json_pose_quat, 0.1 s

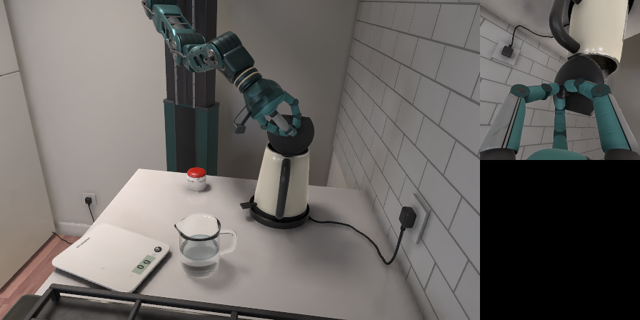R 401 606 292, -50 51 -70, -81 -55 17, 13, tips 0 -10 148, 15 9 150, -15 8 151. Camera 1163 797 575, -83 -35 -43, -41 91 5
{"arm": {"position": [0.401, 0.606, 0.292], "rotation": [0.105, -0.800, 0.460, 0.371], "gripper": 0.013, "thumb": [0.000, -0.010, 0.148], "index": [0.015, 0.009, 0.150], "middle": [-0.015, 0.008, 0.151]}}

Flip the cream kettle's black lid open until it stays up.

{"arm": {"position": [0.401, 0.605, 0.294], "rotation": [0.104, -0.799, 0.461, 0.372], "gripper": 0.014, "thumb": [0.000, -0.012, 0.148], "index": [0.016, 0.009, 0.150], "middle": [-0.016, 0.009, 0.151]}}
